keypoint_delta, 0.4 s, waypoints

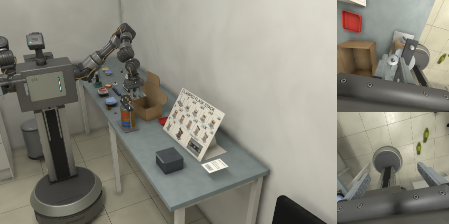R -836 687 1528, 0 100 0, -89 0 -45, 110. L -218 817 1777, 0 100 0, -89 0 -46, 25. Base. Camera 1039, 0 46 89, 100 1 0

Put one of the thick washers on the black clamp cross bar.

R500501498499499501499499501 L471521455513499506487499492 B500500500
